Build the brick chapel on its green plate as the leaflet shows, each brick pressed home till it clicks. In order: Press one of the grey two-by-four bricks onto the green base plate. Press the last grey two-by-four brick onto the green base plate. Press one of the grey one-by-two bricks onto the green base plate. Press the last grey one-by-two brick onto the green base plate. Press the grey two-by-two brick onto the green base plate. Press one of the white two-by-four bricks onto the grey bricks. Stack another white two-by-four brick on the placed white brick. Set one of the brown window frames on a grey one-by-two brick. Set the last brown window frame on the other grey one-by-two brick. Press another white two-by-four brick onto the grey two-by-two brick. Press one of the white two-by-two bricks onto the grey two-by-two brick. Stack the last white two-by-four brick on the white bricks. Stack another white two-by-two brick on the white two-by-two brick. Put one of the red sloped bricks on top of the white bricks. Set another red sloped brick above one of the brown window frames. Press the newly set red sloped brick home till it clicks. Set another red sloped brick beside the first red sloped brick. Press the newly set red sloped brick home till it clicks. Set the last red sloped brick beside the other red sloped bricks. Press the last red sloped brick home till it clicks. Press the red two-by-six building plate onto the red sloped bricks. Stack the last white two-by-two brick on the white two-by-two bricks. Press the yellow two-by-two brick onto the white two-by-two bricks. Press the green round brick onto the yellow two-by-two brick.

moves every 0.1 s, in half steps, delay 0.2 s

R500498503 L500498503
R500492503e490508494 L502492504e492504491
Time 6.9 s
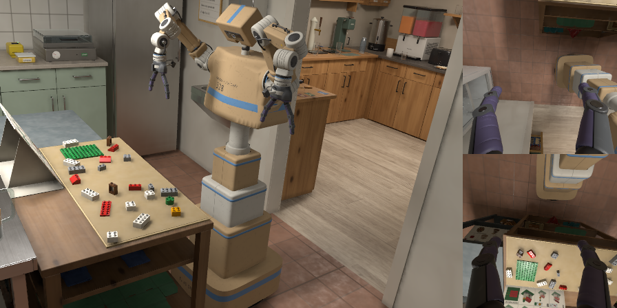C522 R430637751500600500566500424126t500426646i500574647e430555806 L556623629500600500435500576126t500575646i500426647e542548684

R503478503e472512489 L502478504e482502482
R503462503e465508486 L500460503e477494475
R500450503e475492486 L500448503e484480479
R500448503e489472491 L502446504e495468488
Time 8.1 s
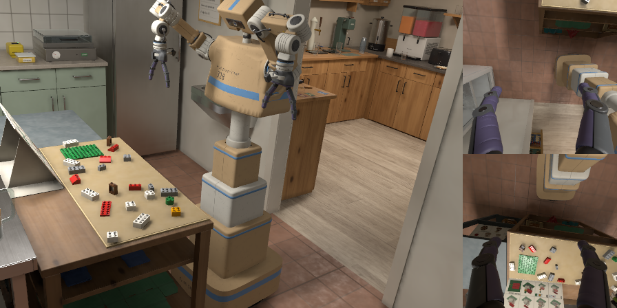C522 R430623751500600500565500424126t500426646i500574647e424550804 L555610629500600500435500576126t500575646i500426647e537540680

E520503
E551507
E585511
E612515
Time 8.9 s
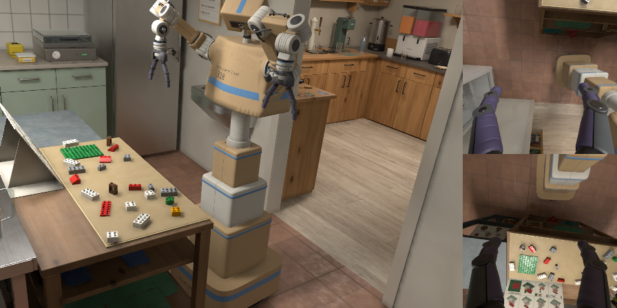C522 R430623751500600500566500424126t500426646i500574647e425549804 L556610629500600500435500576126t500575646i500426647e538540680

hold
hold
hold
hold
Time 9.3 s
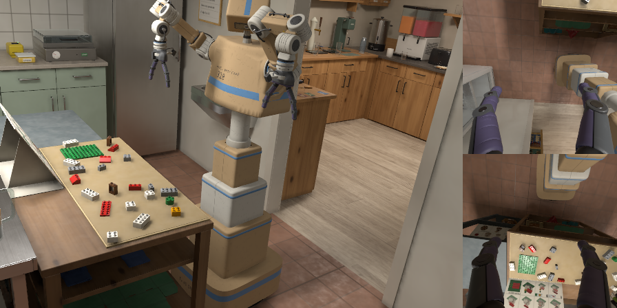C522 R430623751500600500566500424126t500426646i500574647e425549804 L556610629500600500435500576126t500575646i500426647e538540680

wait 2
B501500499
B505497492
B512493482
B520488470
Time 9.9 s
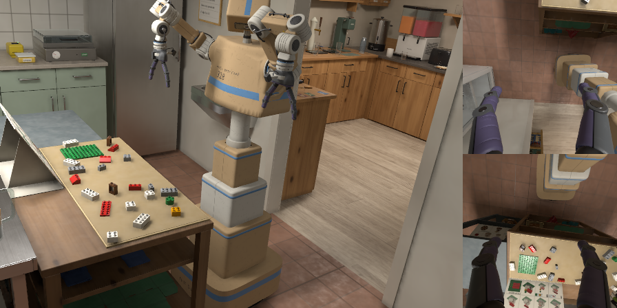C522 R430623751500600500565500424126t500426646i500574647e424549804 L555610628500600500435500576126t500575646i500426647e537540680

B527484459
B532480449
B537478443
B540476439
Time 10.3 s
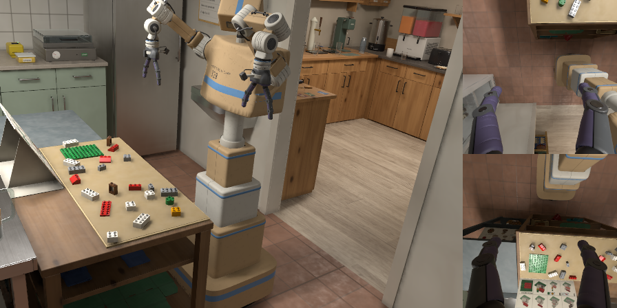C522 R418623759500600500558500418126t500426646i500574647e419550811 L530610625500600500442500582126t500575646i500426647e521540678

B541474435
B541474435
B541474436
B538477442
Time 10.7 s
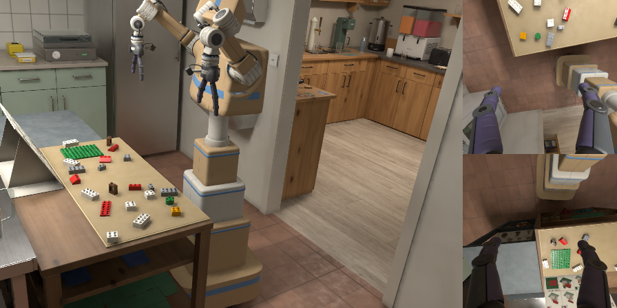C522 R399623776500600500542500409126t500426646i500574647e409550827 L485610625500600500458500591126t500575646i500426647e487540679

B533480450
B527484459
B520488469
B512493480
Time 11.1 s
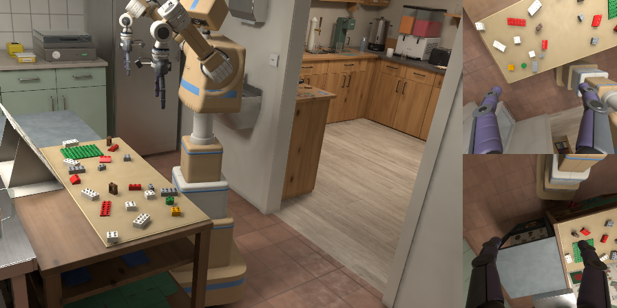C522 R383623795500600500527500404126t500426646i500574647e401549845 L445610632500600500473500596126t500575646i500426647e454540685

hold
hold
hold
hold
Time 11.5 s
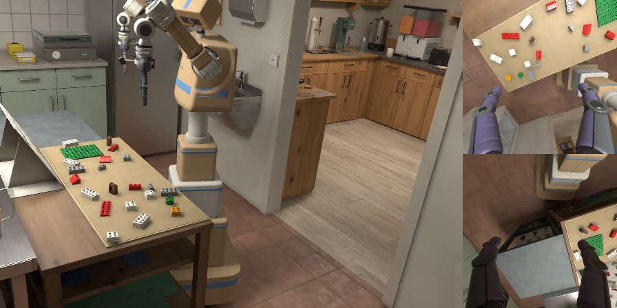C522 R380623802500600500523500403126t500426646i500574647e400549852 L434610635500600500477500597126t500575646i500426647e442540689

hold
hold
hold
hold
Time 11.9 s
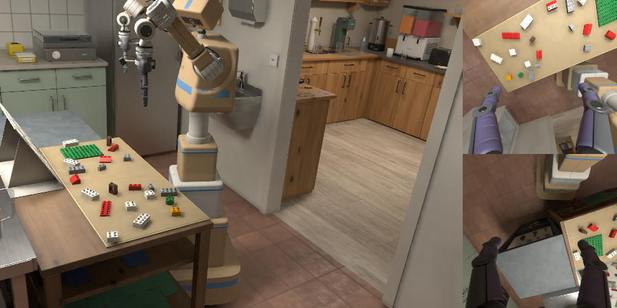C522 R380623801500600500523500403126t500426646i500574647e400549851 L434610635500600500477500597126t500575646i500426647e442540688

B499501498
B495506487
B489512473
B485515466
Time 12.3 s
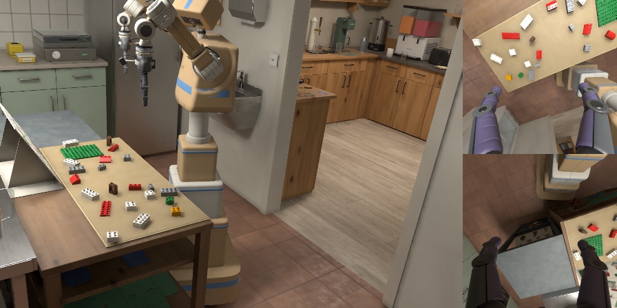C522 R380623801500600500522500403126t500426646i500574647e400549851 L434610635500600500478500597126t500575646i500426647e442540688

B488512472
hold
hold
hold
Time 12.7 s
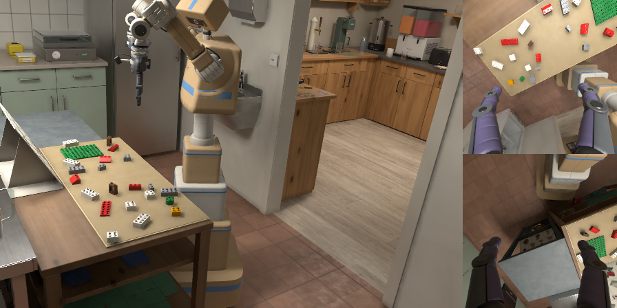C522 R390622805500600500514500401126t500426646i500574647e412549853 L430610635500600500486500599126t500575646i500426647e441540688

hold
hold
hold
hold
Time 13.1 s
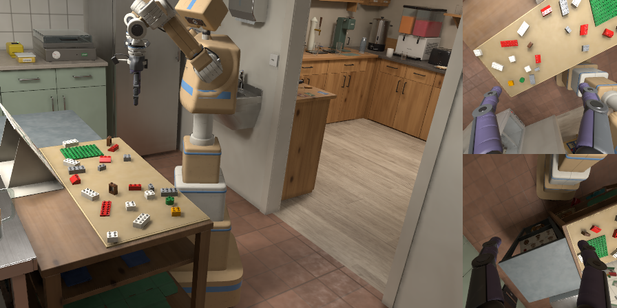C522 R388623805500600500514500401126t500426646i500574647e413550853 L428610635500600500486500599126t500575646i500426647e441540688

hold
hold
B497504493
B491513480
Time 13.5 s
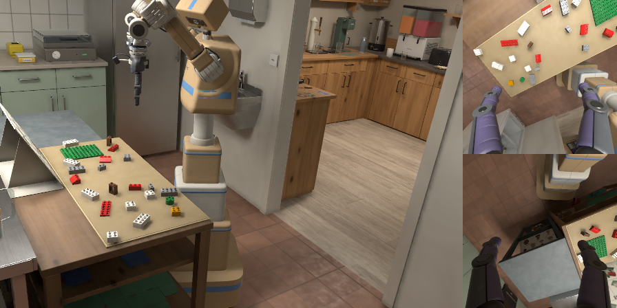C522 R389623805500600500514500401126t500426646i500574647e413549853 L428610635500600500486500599126t500575646i500426647e441540688

B485520469
B485520468
B489514478
hold
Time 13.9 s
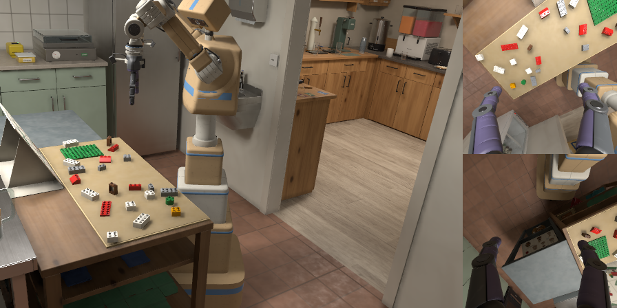C522 R396623806500600500508500400126t500426646i500574647e421549853 L425610634500600500492500600126t500575646i500426647e441540686

hold
hold
hold
hold
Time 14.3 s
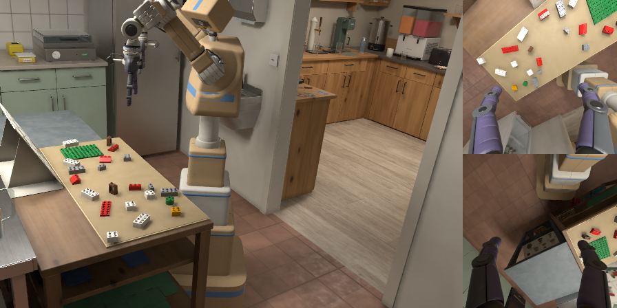C522 R399623806500600500506500400126t500426646i500574647e427550852 L423610633500600500495500600126t500575646i500426647e441540685

hold
hold
hold
hold
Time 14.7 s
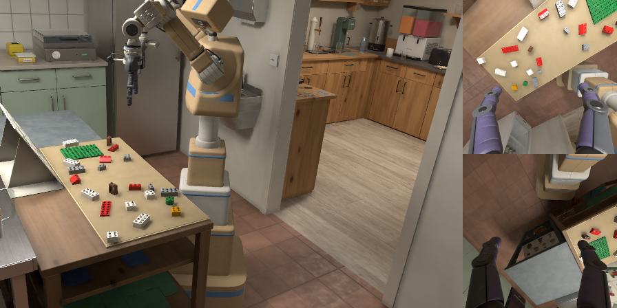C522 R400623806500600500506500400126t500426646i500574647e428549852 L424610633500600500494500600126t500575646i500426647e441540685

hold
B501499498
B506495488
B512489474
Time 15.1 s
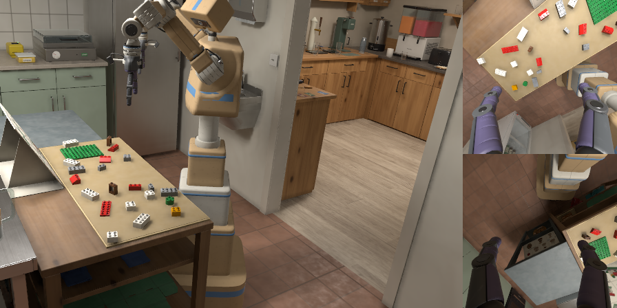C522 R399623806500600500506500400126t500426646i500574647e427549852 L424610633500600500494500600126t500575646i500426647e441540685

B516486467
B514488472
hold
hold
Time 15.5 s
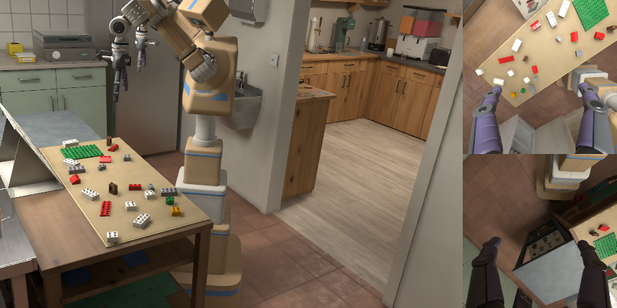C522 R397623817500600500499500400126t500426646i500574647e429550859 L409610643500600500502500600126t500575646i500426647e432540692

hold
hold
hold
hold
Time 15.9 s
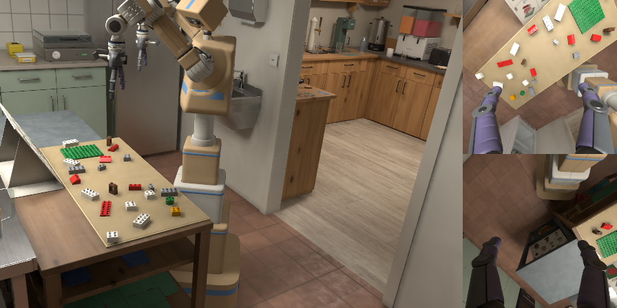C522 R398623818500600500497500400126t500426646i500574647e429549862 L408610644500600500503500600126t500575646i500426647e429540694

hold
hold
hold
hold
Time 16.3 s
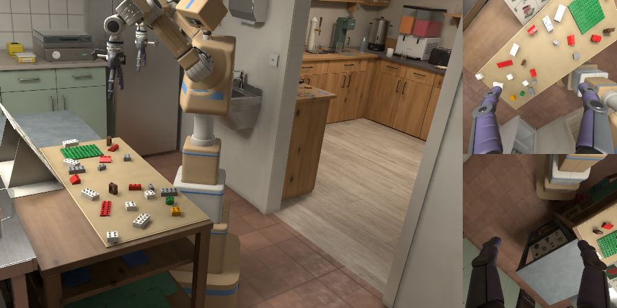C522 R397623819500600500497500400126t500426646i500574647e429549862 L407610644500600500503500600126t500575646i500426647e428540694

hold
B504496506
B512490519
B518484530
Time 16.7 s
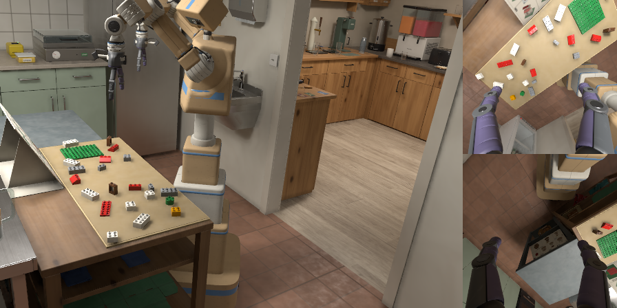C522 R397623819500600500497500400126t500426646i500574647e429549862 L407610644500600500503500600126t500575646i500426647e428540694

B518484530
B512489520
hold
hold
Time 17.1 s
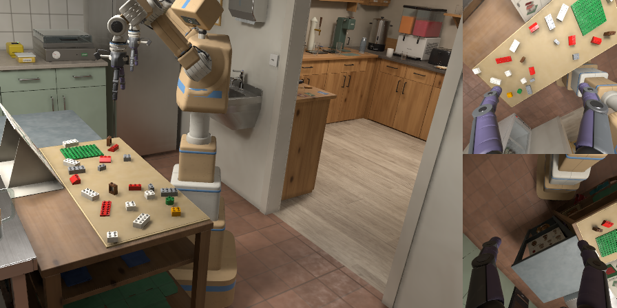C522 R386623818500600500505500400126t500426646i500574647e417550863 L409610645500600500495500600126t500575646i500426647e428540696

hold
hold
hold
hold
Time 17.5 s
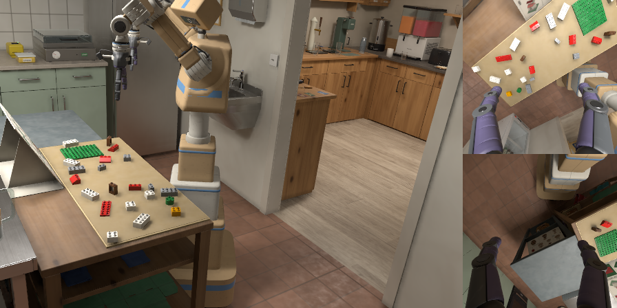C522 R387623817500600500505500400126t500426646i500574647e415549864 L411610644500600500495500600126t500575646i500426647e428540696

hold
hold
hold
hold
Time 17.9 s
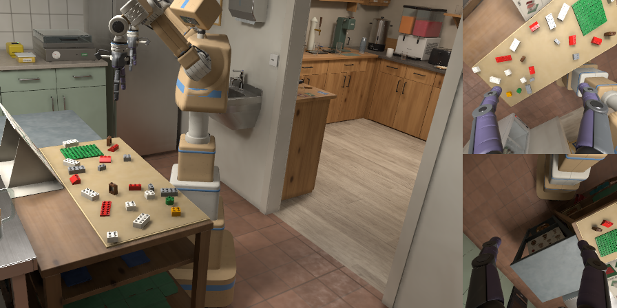C522 R386623818500600500505500400126t500426646i500574647e414549863 L410610644500600500495500600126t500575646i500426647e428540696

B501499502
B507492513
B514483527
B517479534
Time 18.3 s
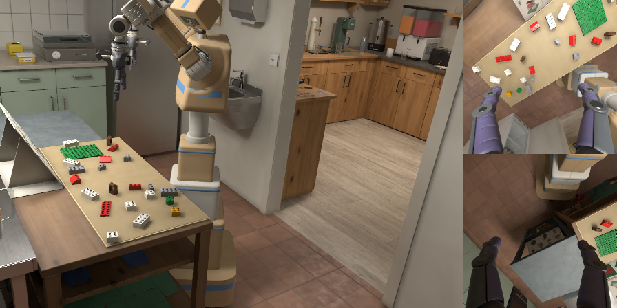C522 R386623817500600500506500400126t500426646i500574647e414549863 L411610644500600500494500600126t500575646i500426647e428540696

B514483528
hold
hold
hold
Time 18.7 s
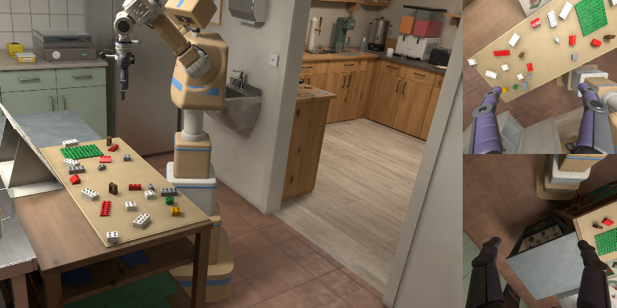C522 R375624818501600500514500401126t500426646i500574647e401550865 L414610647501600500486500599126t500575646i500426647e428540699

hold
hold
hold
hold
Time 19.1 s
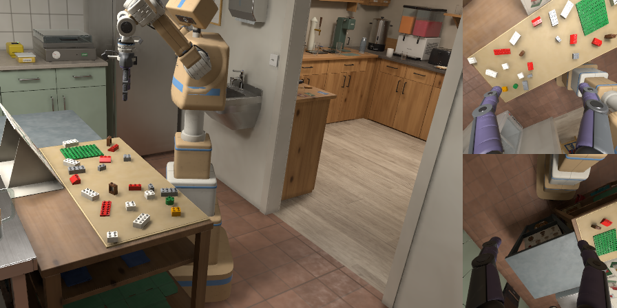C522 R377623816500600500514500401126t500426646i500574647e400549865 L416610646500600500486500599126t500575646i500426647e428540699

hold
hold
hold
hold
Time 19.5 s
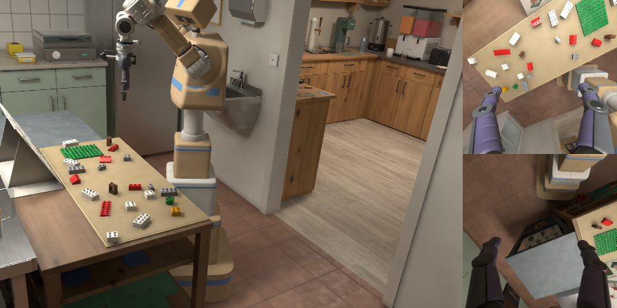C522 R376623817500600500514500401126t500426646i500574647e400549865 L415610646500600500486500599126t500575646i500426647e428540699

E491500
E469500
E439500
E406500
E377500
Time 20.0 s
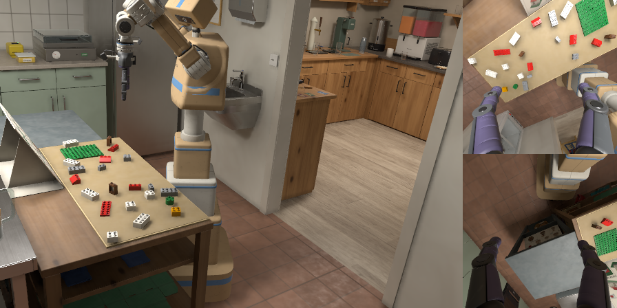C522 R376623817500600500514500401126t500426646i500574647e400549865 L415610646500600500486500599126t500575646i500426647e428540699

E355500
E341500
E337500
E343500
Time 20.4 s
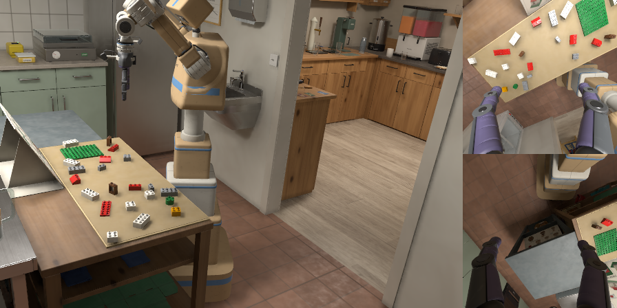C522 R376623817500600500514500401126t500426646i500574647e400549865 L415610646500600500486500599126t500575646i500426647e428540699

E360500
E384500
E416500
E450500
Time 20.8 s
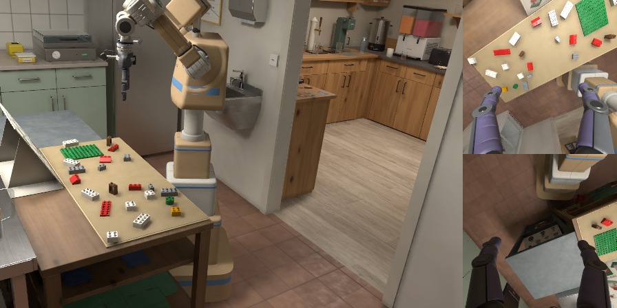C522 R376623817500600500514500401126t500426646i500574647e400549865 L415610646500600500486500599126t500575646i500426647e428540699

hold
hold
hold
hold
